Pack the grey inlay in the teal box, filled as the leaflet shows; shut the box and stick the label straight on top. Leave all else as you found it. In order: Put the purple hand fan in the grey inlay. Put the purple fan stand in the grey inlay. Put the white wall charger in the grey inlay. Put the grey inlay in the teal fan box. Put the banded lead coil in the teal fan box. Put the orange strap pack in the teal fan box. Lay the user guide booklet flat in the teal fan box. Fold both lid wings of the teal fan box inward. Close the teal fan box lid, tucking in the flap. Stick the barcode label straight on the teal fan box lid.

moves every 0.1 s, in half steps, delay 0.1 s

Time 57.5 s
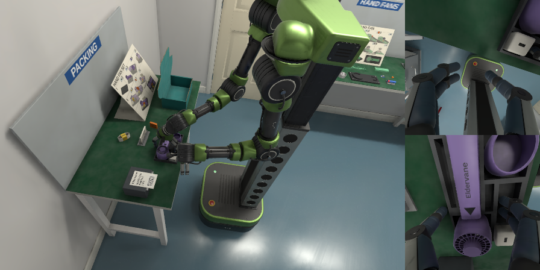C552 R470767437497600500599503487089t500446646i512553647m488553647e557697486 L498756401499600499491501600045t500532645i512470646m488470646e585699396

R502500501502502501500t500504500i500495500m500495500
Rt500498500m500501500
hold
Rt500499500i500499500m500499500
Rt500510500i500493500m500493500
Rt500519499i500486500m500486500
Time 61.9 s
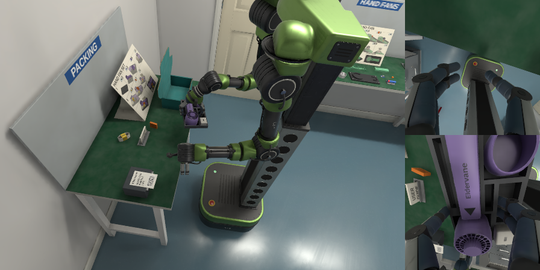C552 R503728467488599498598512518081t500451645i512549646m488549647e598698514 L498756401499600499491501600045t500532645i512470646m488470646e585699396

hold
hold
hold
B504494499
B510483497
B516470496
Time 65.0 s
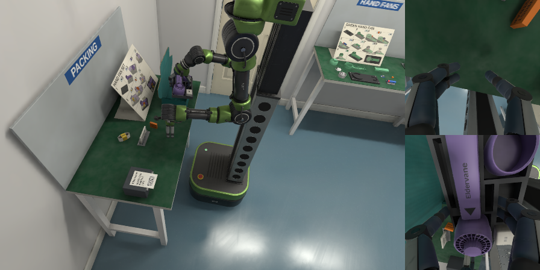C552 R482732530488599499599512504081t500451645i512549646m488549647e584698564 L475756457499600499496501600045t500532645i512470646m488470646e563699448

R486540575502526501500
R489536567502524501500
R492526551502518501500
R496516535502512501500
R499508518
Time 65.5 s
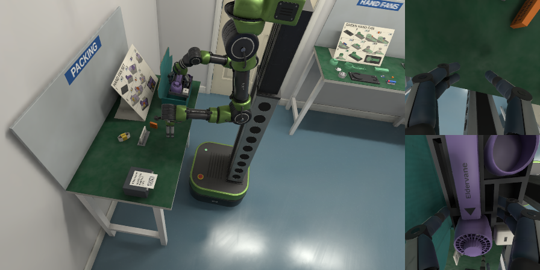C552 R480740544488599501599512488081t500451645i512549646m488549647e587697561 L475756457499600499496501600045t500532645i512470646m488470646e563699448

hold
hold
hold
R500498500
R497500501498502499500
R492504502
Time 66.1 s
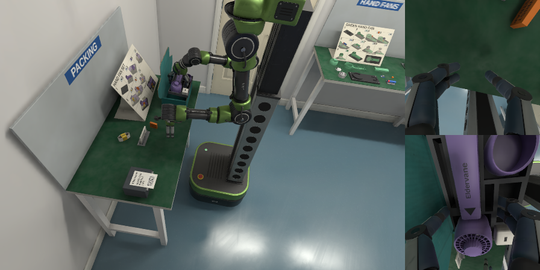C552 R479741545488599502598512487081t500451645i512549646m488549647e587697561 L475756457499600499496501600045t500532645i512470646m488470646e563699448

R487508502497500498500
R485514503496500500500
R486520504494500499500
R492530502
R497538501498500499500
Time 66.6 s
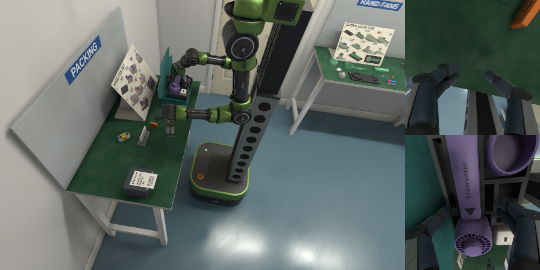C552 R476744545489599499598511486081t500451645i512549646m488549647e584698559 L475756457499600499496501600045t500532645i512470646m488470646e563699448

R500544500
R501546498
R503546499
R503548499
R502548501
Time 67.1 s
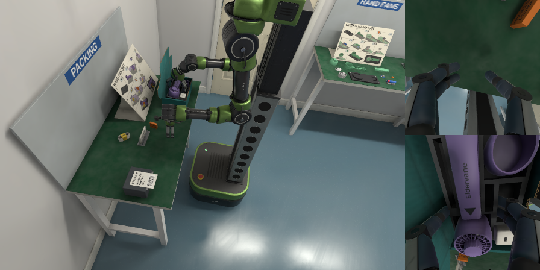C552 R476755545489599499598511486081t500451645i512549646m488549647e584698559 L475756457499600499496501600045t500532645i512470646m488470646e563699448

R502546501
R503540499
R503534499
R501526498499500497500
R500520500499500495500
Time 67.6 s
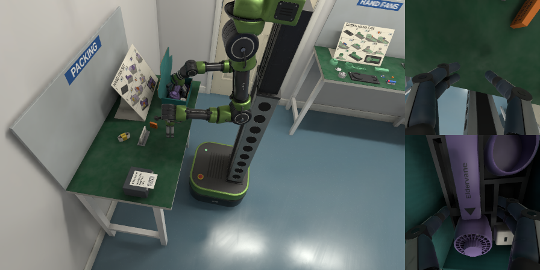C552 R476764545490599499599510486081t500451645i512549646m488549647e584698559 L475756457499600499496501600045t500532645i512470646m488470646e563699448

R500512500500500493500
R502508501499500490500
R501504498
R501504498500500493500t500512500i500490500m500490499
Rt500504500i500497500m500497500
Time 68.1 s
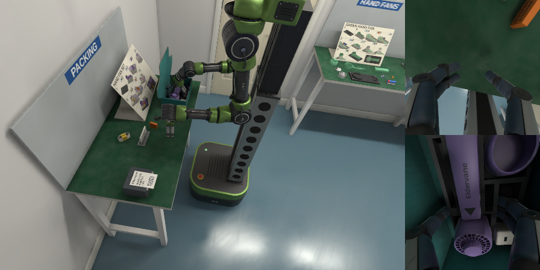C552 R476766545495600498599505486081t500451645i512549646m488549647e581699558 L475756457499600499496501600045t500532645i512470646m488470646e563699448

R502502501499500497500t500499500i500501500m500501500
R502500501t500498500i500502500m500502500
Rt500497500i500503500m500503500
hold
Rm500501500
hold
